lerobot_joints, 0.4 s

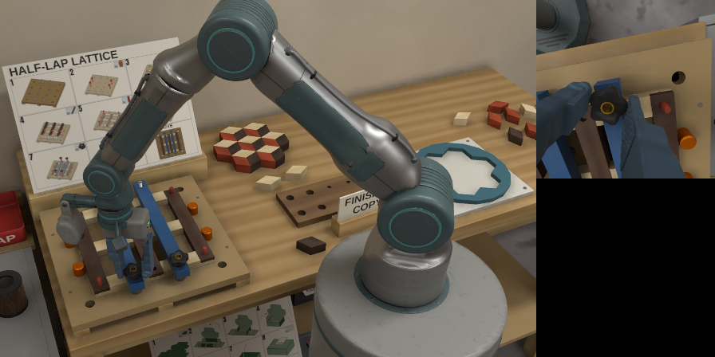R joints -55 43 104 1 34 81, 346 447 96, -1 0 -100, 45 89 0, 38. Torso joints 298. Base. Camera -655 604 1077, 72 -34 -60, -41 -91 2
{"j1.pos": -54.6, "j2.pos": 42.6, "j3.pos": 103.7, "j4.pos": 0.8, "j5.pos": 33.7, "j6.pos": 80.9, "grip.pos": 42, "t1.pos": 297.9, "forward.pos": 0.0, "left.pos": 0.0, "turn_left.pos": 0.0}

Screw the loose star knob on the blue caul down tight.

{"j1.pos": -53.1, "j2.pos": 42.2, "j3.pos": 104.6, "j4.pos": 0.1, "j5.pos": 33.1, "j6.pos": 131.6, "grip.pos": 34, "t1.pos": 298.0, "forward.pos": 0.0, "left.pos": 0.2, "turn_left.pos": 0.0}
